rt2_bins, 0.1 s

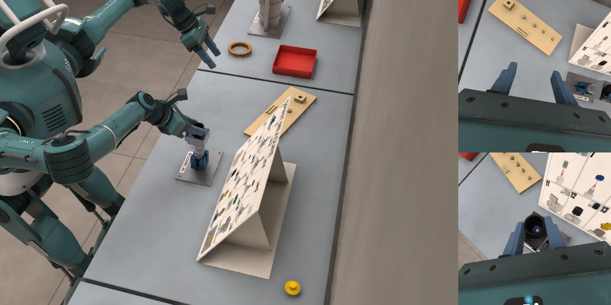R 468 91 164, 52 53 -67, 71 -71 -1, 35. L 451 338 236, 58 4 -81, 6 -100 0, 60. Base. Camera 818 -903 1092, -18 69 -70, 97 25 1

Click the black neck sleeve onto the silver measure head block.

0 128 128 126 128 128 128 198 128 128 128 128 128 128 116 128 128 128
